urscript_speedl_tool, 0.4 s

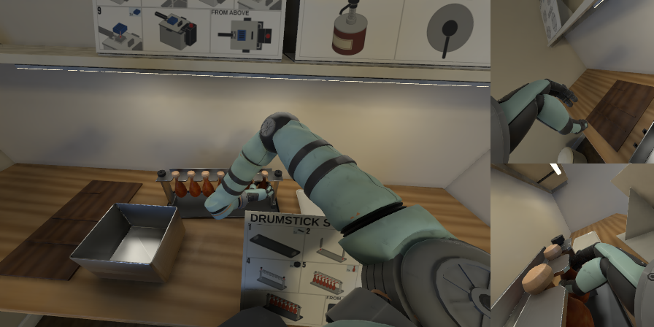R 82 455 446, 33 30 89, 94 -1 -34, 22, tips 13 21 104, 20 54 105, 5 58 105. L -445 181 183, -14 97 21, 92 20 -32, 36, tips 13 -15 104, 20 -64 105, 5 -64 105. Base. Head -27 36. Camera 1468, 1 62 78, 100 -2 0

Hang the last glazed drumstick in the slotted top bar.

speedl(in_tool([0.000, 0.000, 0.000, 0.00, 0.00, 0.00]), a=5) # right
rq_move(160) # right
set_thumb([-0.002, -0.036, 0.007]) # right
set_index([0.000, 0.024, 0.004]) # right
set_middle([-0.001, 0.022, 0.004]) # right
speedl(in_tool([0.001, 0.000, 0.000, 0.00, 0.00, 0.00]), a=5) # left
rq_move(141) # left
set_thumb([0.000, 0.000, 0.000]) # left
set_index([0.000, 0.000, 0.000]) # left
set_middle([0.000, 0.000, 0.000]) # left
set_base([0.000, 0.000, 0.000])
set_head([0.00, 0.00])
